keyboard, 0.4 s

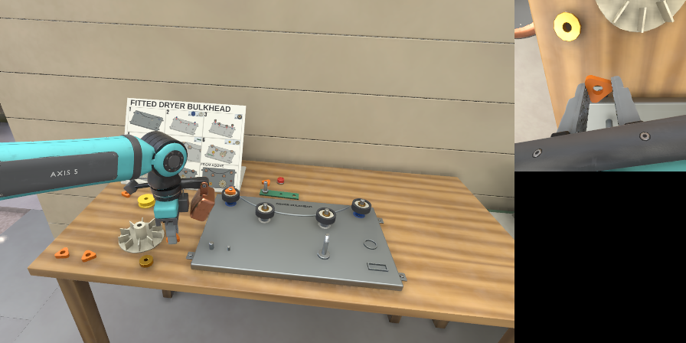R -191 524 578, 0 100 0, -13 0 99, 28. Camera 595, 2 50 86, 100 -4 0

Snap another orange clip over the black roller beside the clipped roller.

> d74 r27 w42 q1 x28
